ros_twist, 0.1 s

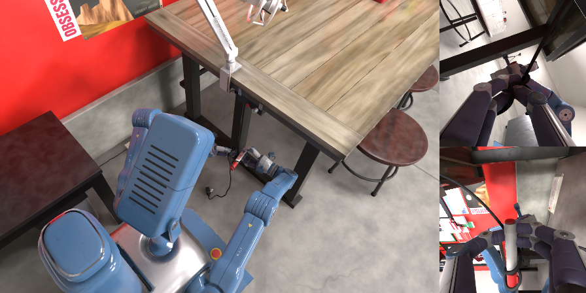R 600 126 408, -18 98 2, -1 2 -100, 11, tips 0 -17 131, 12 11 131, -12 10 129. L 580 152 393, 48 -86 16, -39 -5 92, 0, tips 0 -14 138, 12 5 141, -12 12 140. Camera -26 -311 1491, 43 40 -81, 71 -70 3

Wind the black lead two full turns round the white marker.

right_twist: {linear: {x: 0.000, y: 0.000, z: 0.000}, angular: {x: 0.00, y: 0.00, z: 0.00}}
right_gripper: {position: 0.000}
right_thumb: {thumb_x: 0.000, thumb_y: 0.000, thumb_z: 0.000}
right_index: {index_x: 0.000, index_y: 0.000, index_z: 0.000}
right_middle: {middle_x: 0.000, middle_y: 0.000, middle_z: 0.000}
left_twist: {linear: {x: 0.014, y: 0.009, z: -0.003}, angular: {x: 0.00, y: 0.00, z: 0.00}}
left_gripper: {position: 0.000}
left_thumb: {thumb_x: 0.000, thumb_y: 0.000, thumb_z: 0.000}
left_index: {index_x: 0.000, index_y: 0.000, index_z: 0.000}
left_middle: {middle_x: 0.000, middle_y: 0.000, middle_z: 0.000}
